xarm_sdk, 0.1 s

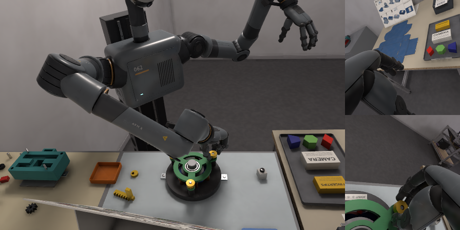R 486 -1 78, 2 0 -100, -26 96 0, 22, tips 17 26 123, 25 65 125, 6 64 124, -13 40 67. L 371 504 281, 0 0 -100, -100 0 0, 96, tips 17 13 122, 29 -106 123, 6 -107 125, -18 -107 121. Base. Camera 941 -356 663, -73 36 -58, 52 85 -12
right.set_servo_cartesian([485.9, -1.4, 78.2, -179.9, 1.2, -164.7])
right.set_gripper_position(191)
right.move_thumb(17.3, 26.4, 123.3)
right.move_index(25.1, 64.6, 124.7)
right.move_middle(5.6, 64.3, 124.4)
right.move_ring(-13.1, 40.5, 66.7)
left.set_servo_cartesian([370.7, 503.6, 281.2, -180.0, 0.0, -90.0])
left.set_gripper_position(850)
left.move_thumb(16.9, 12.6, 122.0)
left.move_index(29.1, -106.0, 123.5)
left.move_middle(5.6, -106.9, 124.6)
left.move_ring(-18.0, -107.0, 121.0)
base.move(0.0, 0.0, 0.0)

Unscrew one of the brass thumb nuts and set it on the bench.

right.set_servo_cartesian([485.8, -0.3, 78.0, -179.9, 1.2, -150.7])
right.set_gripper_position(22)
right.move_thumb(21.3, 62.4, 108.3)
right.move_index(24.1, 49.6, 118.7)
right.move_middle(5.6, 49.3, 116.4)
right.move_ring(-13.1, 40.5, 63.7)
left.set_servo_cartesian([370.9, 503.9, 281.0, -180.0, 0.0, -90.0])
